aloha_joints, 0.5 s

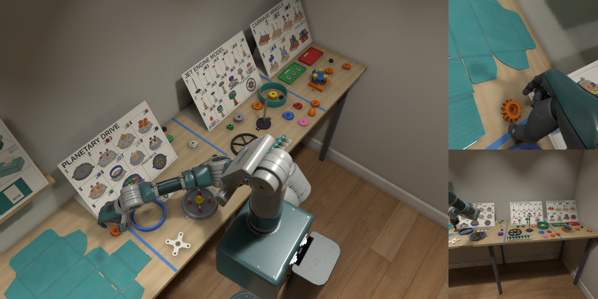R joints 48 14 -66 75 32 -56 28, 606 77 46, 0 0 -100, 86 50 0, 39, tips 15 10 124, 15 84 125, 6 44 74, -10 40 66, -21 39 59. Torso joints 827. Base. Camera -95 397 1351, 33 -52 -79, -84 -54 0
[0.843, 0.249, -1.154, 1.316, 0.560, -0.971, 0.484, 0.41, 0.015, 0.010, 0.124, 0.015, 0.084, 0.125, 0.006, 0.044, 0.074, -0.010, 0.040, 0.066, -0.021, 0.039, 0.059, 0.827, 0.000, 0.000, 0.000]

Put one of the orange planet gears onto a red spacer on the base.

[0.827, 0.247, -1.160, 1.279, 0.572, -0.920, 0.446, 0.41, 0.015, 0.009, 0.124, 0.015, 0.084, 0.125, 0.006, 0.043, 0.073, -0.010, 0.040, 0.065, -0.021, 0.039, 0.059, 0.827, 0.000, 0.000, 0.000]
